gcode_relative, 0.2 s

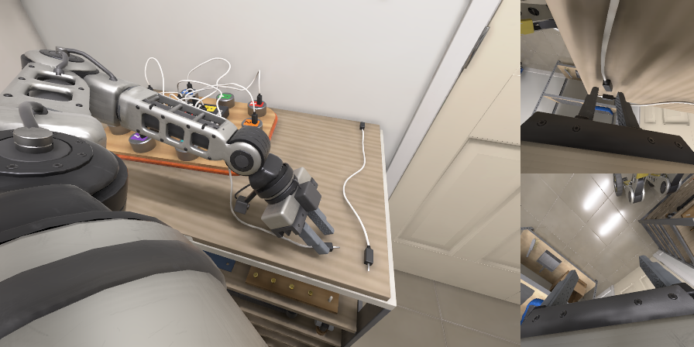R 343 -381 292, 0 0 -100, 0 100 0, 110. L 331 160 49, 29 -63 -72, 91 42 0, 32. Base. Head 49 44. Camera 94 62 425, 48 55 -69, 75 -66 0

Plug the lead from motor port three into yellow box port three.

T2 G91 G1 X-0.4 Y-0.8 Z-10.3 A-1.1 B-1.0 C0.2 S31.8
